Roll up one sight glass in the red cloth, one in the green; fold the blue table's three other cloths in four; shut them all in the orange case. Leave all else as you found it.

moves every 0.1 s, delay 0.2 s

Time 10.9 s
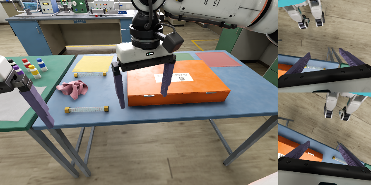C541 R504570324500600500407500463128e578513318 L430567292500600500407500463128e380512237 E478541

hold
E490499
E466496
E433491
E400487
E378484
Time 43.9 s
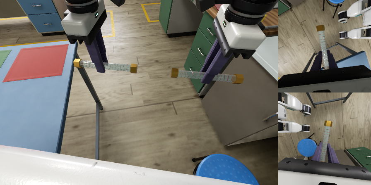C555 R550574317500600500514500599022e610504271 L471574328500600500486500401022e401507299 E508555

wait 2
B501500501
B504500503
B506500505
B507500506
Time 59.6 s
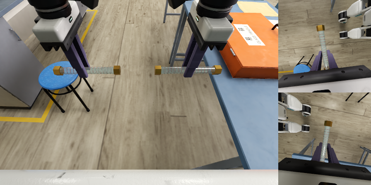C555 R538573323500600500500500600022e603504286 L458574323500600500500500400022e393507285 E500555

hold
B502500501
B505500500
B509500500
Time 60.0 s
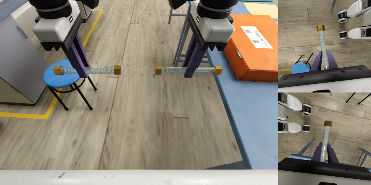C555 R538574323500600500500500600022e603504286 L458574323500600500500500400022e393507285 E500555

B513500500
B516500500
B520500500
B523500500
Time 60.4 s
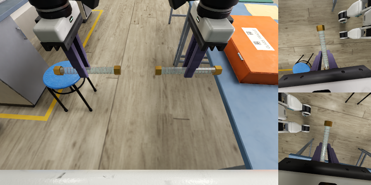C555 R538574323500600500500500600022e603504286 L458574323500600500500500400022e393507284 E500555

B527500501
B530500501
B533500500
B536500500
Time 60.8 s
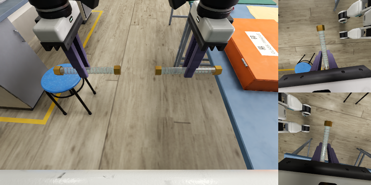C555 R538574323500600500500500600022e603504286 L458574323500600500500500400022e393507285 E500555

B539500501
B542500501
B545500500
B548500500
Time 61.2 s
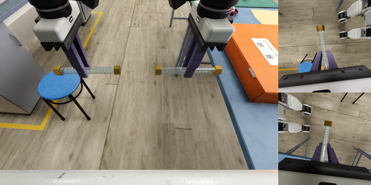C555 R538574323500600500500500600022e603504284 L458574323500600500500500400022e393507283 E500555

B551500501
B554500501
B556500501
B558500500
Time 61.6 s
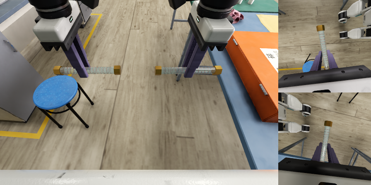C555 R538574323500600500500500600022e603504283 L458574323500600500500500400022e393507282 E500555

B561500500
B563500501
B565500501
B566500501
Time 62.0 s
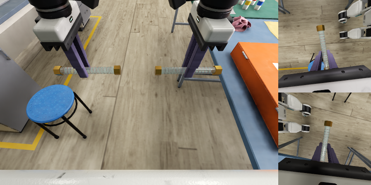C555 R538574323500600500500500600022e603504286 L458574323500600500500500400022e393507285 E500555

B568500501
B570500501
B571500501
B572500501
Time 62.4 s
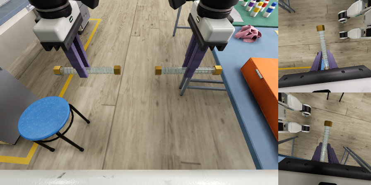C555 R538574323500600500500500600022e603504286 L458574323500600500500500400022e393507285 E500555

B573500500
B574500500
B575500501
B576500501
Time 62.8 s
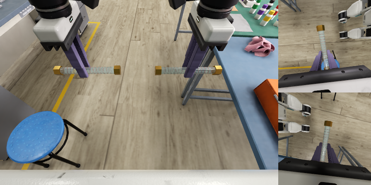C555 R538574323500600500500500600022e603504286 L458574323500600500500500400022e393507285 E500555

B576500501
B576501501
B576501501
B576500501
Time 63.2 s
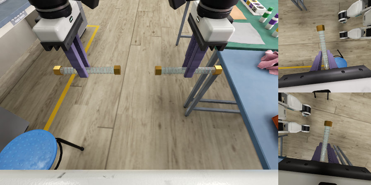C555 R538574323500600500500500600022e603504286 L458574323500600500500500400022e393507285 E500555

B575500501
B575500501
B574500501
B574500501
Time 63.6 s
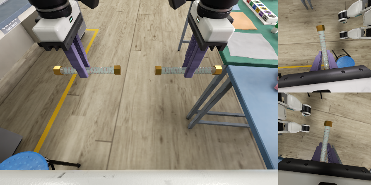C555 R538574323500600500500500600022e603504282 L458574323500600500500500400022e393507281 E500555

B573500501
B572500500
B570500500
B569500501
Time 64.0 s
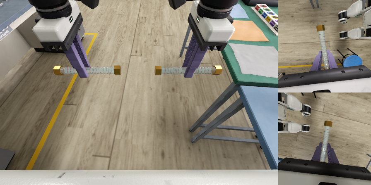C555 R538574323500600500500500600022e603504282 L458574323500600500500500400022e393507281 E500555

B567500501
B565500501
B563500501
B562500501
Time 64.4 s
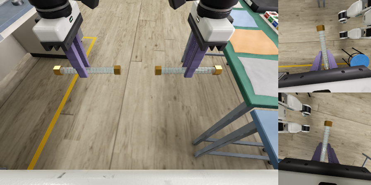C555 R538574323500600500500500600022e603504283 L458574323500600500500500400022e393507281 E500555

B560500500
B557500500
B554500501
B552500501
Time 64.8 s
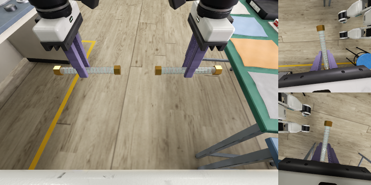C555 R538574323500600500500500600022e603504283 L458574323500600500500500400022e393507282 E500555

B550500501
B547500500
B544500500
B541500501
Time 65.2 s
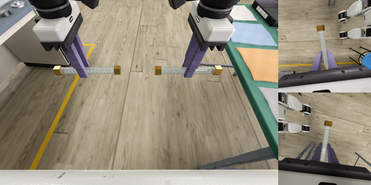C555 R538574323500600500500500600022e603504286 L458574323500600500500500400022e393507285 E500555

B537500501
B534500500
B531500500
B528500500
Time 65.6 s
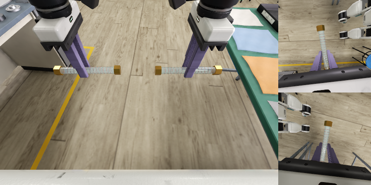C555 R538574323500600500500500600022e603504286 L458574323500600500500500400022e393507285 E500555

B525500500
B522500500
B518500501
B514500501
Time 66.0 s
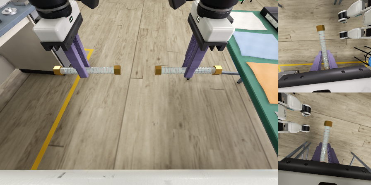C555 R538574323500600500500500600022e603504285 L458574323500600500500500400022e393507284 E500555

B510500500
B507500500
hold
B502500500
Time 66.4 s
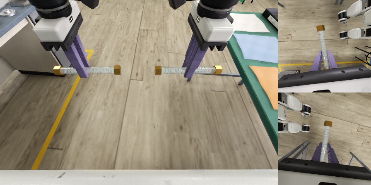C555 R538574323500600500500500600022e603504286 L458574323500600500500500400022e393507284 E500555

B504500500
R500499500 B508500500
B513500499
B517500499
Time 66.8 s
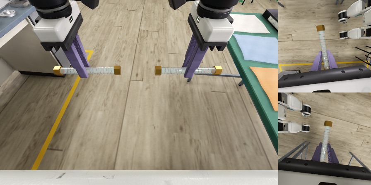C555 R538574323500600500500500600022e603504286 L458574323500600500500500400022e393507285 E500555

B521500499
B524500499
B528500499
B532500499
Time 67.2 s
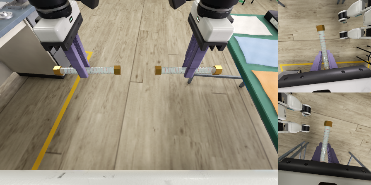C555 R538573323500600500500500600022e603504286 L458574323500600500500500400022e393507285 E500555

B536500499
B539500499
B542500499
B546500499
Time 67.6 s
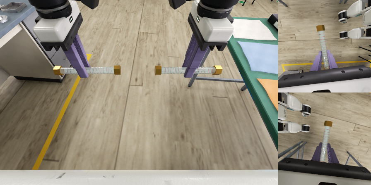C555 R538573323500600500500500600022e603504284 L458574323500600500500500400022e393507283 E500555

B549500499
B552500498
B555500498
B558500498
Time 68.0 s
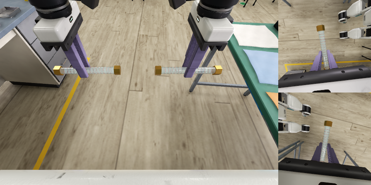C555 R538573323500600500500500600022e603504284 L458574323500600500500500400022e393507282 E500555

B560500498
B562500498
B565500498
B567500498
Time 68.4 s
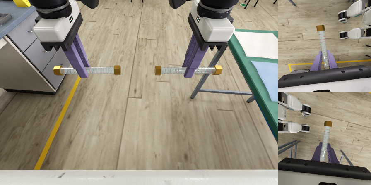C555 R538573323500600500500500600022e603504286 L458574323500600500500500400022e393507285 E500555

B569500498
B570500498
B571500498
B573499498
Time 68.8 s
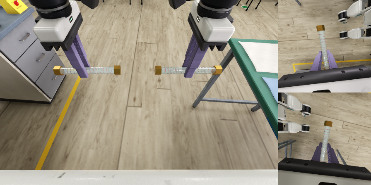C555 R538573323500600500500500600022e603504283 L458574323500600500500500400022e393507281 E500555

B574499498
B575500498
B575500497
B575500497
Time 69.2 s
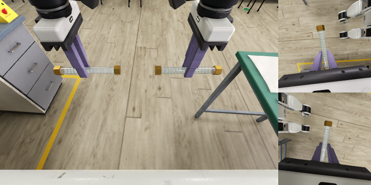C555 R538574323500600500500500600022e603504282 L458574323500600500500500400022e393507281 E500555

B575500498
B576500498
B575500498
B574500498
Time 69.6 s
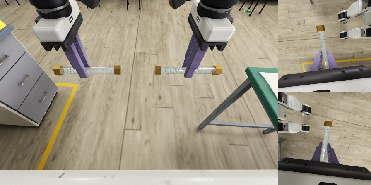C555 R538573323500600500500500600022e603504286 L458574323500600500500500400022e393507285 E500555

B574500498
B573500497
B572500497
B570499498
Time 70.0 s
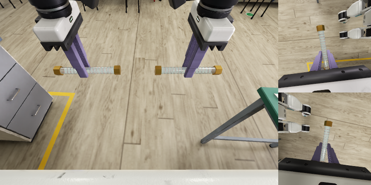C555 R538574323500600500500500600022e603504286 L458574323500600500500500400022e393507285 E500555

B568499498
B567500498
B565500498
B563500498
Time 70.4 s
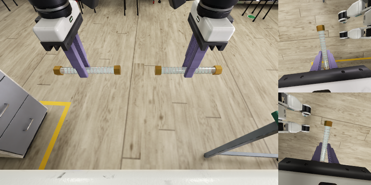C555 R538573323500600500500500600022e603504286 L458574323500600500500500400022e393507285 E500555

B560500498
B557500498
B555500499
B552500499
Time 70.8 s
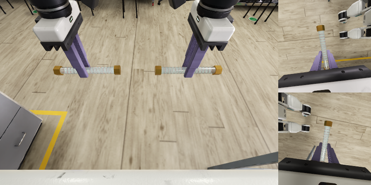C555 R538574323500600500500500600022e603504283 L458574323500600500500500400022e393507282 E500555

B549500498
B545500498
B542500499
B539500499
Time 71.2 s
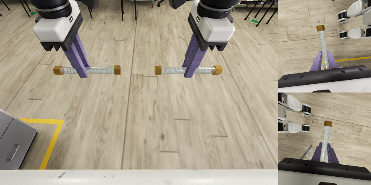C555 R538574323500600500500500600022e603504284 L458574323500600500500500400022e393507282 E500555

B536500499
B532500499
B528500499
B524500499
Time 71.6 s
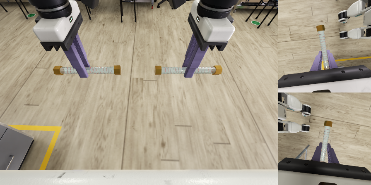C555 R538574323500600500500500600022e603504284 L458574323500600500500500400022e393507283 E500555

B520500499
B516500500
B512500500
B508500500
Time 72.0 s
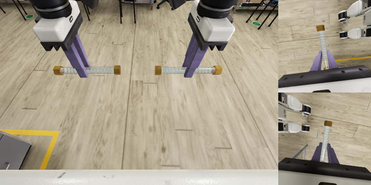C555 R538574323500600500500500600022e603504286 L458574323500600500500500400022e393507285 E500555

hold
B503500498
B506500493
B511500486
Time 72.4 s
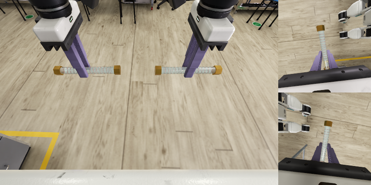C555 R538574323500600500500500600022e603504286 L458574323500600500500500400022e393507285 E500555

B516500480
B522499473
R501500500 B528499466
L501500501 B533499460
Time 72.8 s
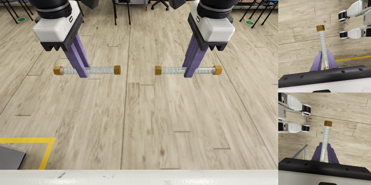C555 R538573323500600500500500600022e603504287 L458574323500600500500500400022e393507285 E500555

B537499454
B541498449
B546497443
B550497438
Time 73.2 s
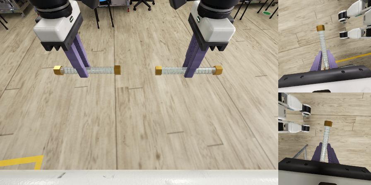C555 R538573323500600500500500600022e602504286 L458574323500600500500500400022e392507281 E500555

L501500501 B553497434
B556497430
B559496427
R501500500 B562495423
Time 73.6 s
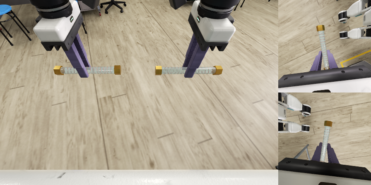C555 R538574323500600500500500600022e602504286 L458574323500600500500500400022e392507279 E500555

B564495421
B566495419
B567495417
B567495416
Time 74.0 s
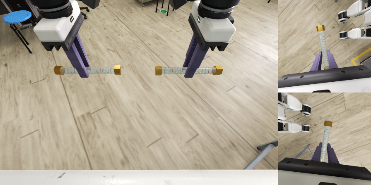C555 R538574323500600500500500600022e604504286 L458574323500600499500499400022e394507285 E500555

L501499500 B567495416
B567495416
B567495417
B566495418
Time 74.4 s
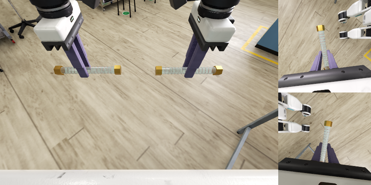C555 R538574323500600500500500600022e602504286 L458574323500600499500499400022e391507278 E500555

B565495420
B562495423
B560496426
B557496429
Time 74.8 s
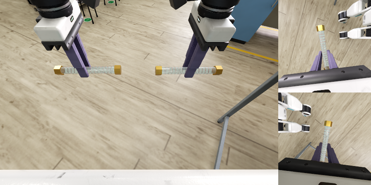C555 R538574323500600500500500600022e602504286 L458574323500600499500499400022e392507278 E500555

B554497432
B551497437
L500499499 B547498442
B542498447
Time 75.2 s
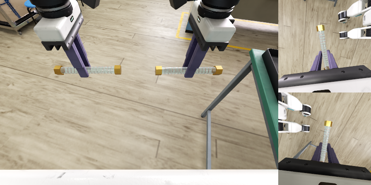C555 R538574323500600500500500600022e602504286 L458574323500600499500499400022e392507280 E500555

B538498453
B533498459
B528499465
L499499499 B523500471
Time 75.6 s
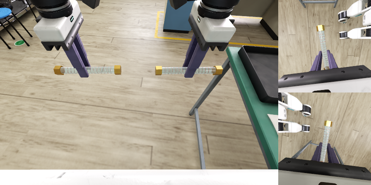C555 R538574323500600500500500600022e602504286 L458574323500600499500499400022e392507282 E500555

R499499499 B518500477
R499499500 B513500484
R499499500 B508500491
L499499499 B504500497
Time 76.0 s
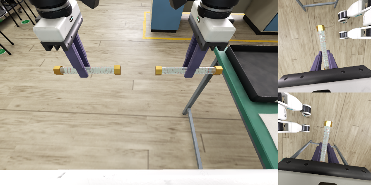C555 R538574323500600500500500600022e603504286 L458574323500600499500499400022e393507283 E500555

B506500500
B513500501
B523500500
B532500500
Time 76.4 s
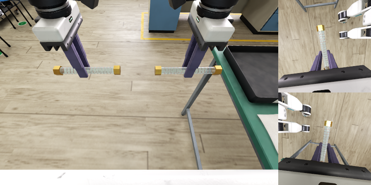C555 R538573323500600500500500600022e603504287 L458573323500600500500500400022e393507285 E500555

B540500500
B546500501
B552500501
B558500500
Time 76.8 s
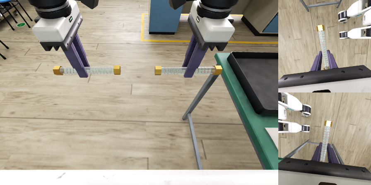C555 R538573323500600500500500600022e603504287 L458573323500600500500500400022e393507285 E500555

B562500500
B565500501
L500500500 B568500501
B570500500
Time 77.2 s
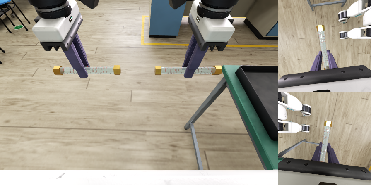C555 R538574323500600500500500600022e603504286 L458574323500600500500500400022e393507285 E500555

B570500500
B569500501
B567500501
B565500501
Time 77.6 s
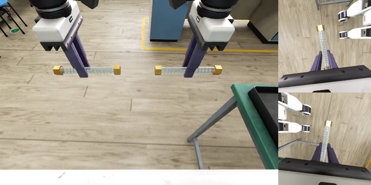C555 R538574323500600500500500600022e603504282 L458574323500600500500500400022e393507281 E500555

B561500501
B556500500
B551500500
B545500500
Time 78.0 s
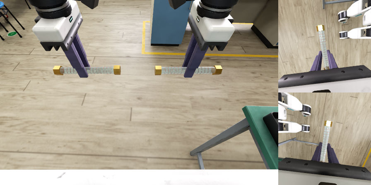C555 R538574323500600500500500600022e603504283 L458574323500600499500499400022e393507282 E500555

B538500501
B530500501
B522500500
B513500500
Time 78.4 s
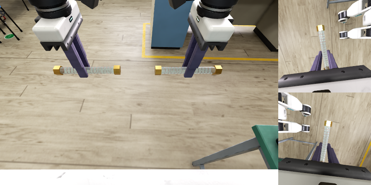C555 R538574323500600500500500600022e603504284 L458574323500600499500499400022e393507283 E500555

B505500500
hold
hold
hold
